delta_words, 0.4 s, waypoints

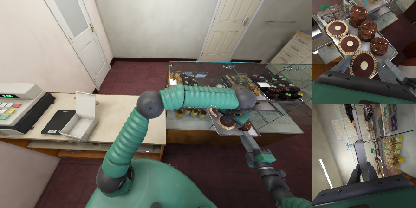R 482 557 219, 4 13 99, 0 99 -13, 25. L 393 506 284, 39 90 20, 62 -9 -78, 90. Base. Head 25 52. Camera 1711, 0 79 62, 100 0 0

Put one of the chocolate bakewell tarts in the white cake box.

R left 1 up 3 near 1 tipaway 1 close 25 L left 133 up 2 away 50 tipaway 3 ccw 18 tipleft 1 close 1 B500500500 E499499
